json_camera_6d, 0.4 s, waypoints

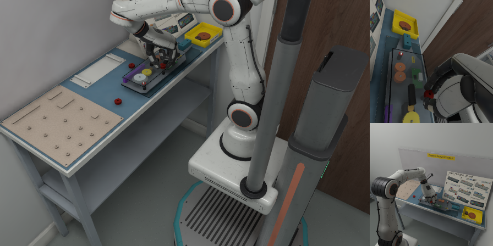R -94 -245 1388, 0 70 71, 93 -27 27, 16, tips 20 48 176, 34 85 177, 9 87 178, -14 57 85, -30 57 77. Base. Camera 872, 0 -71 -70
{"arm": {"position": [-0.094, -0.245, 1.388], "rotation": [-0.378, -0.657, 0.652, 0.926, -0.268, 0.266], "gripper": 0.016, "thumb": [0.020, 0.048, 0.176], "index": [0.034, 0.085, 0.177], "middle": [0.009, 0.087, 0.178], "ring": [-0.014, 0.057, 0.085], "little": [-0.030, 0.057, 0.077]}, "base": [0.000, 0.000, 0.000]}

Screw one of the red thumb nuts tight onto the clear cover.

{"arm": {"position": [-0.093, -0.245, 1.388], "rotation": [0.240, -0.682, 0.690, 0.971, 0.166, -0.173], "gripper": 0.001, "thumb": [0.025, 0.069, 0.168], "index": [0.032, 0.076, 0.174], "middle": [0.008, 0.077, 0.173], "ring": [-0.015, 0.059, 0.080], "little": [-0.030, 0.059, 0.073]}, "base": [0.000, 0.000, 0.000]}
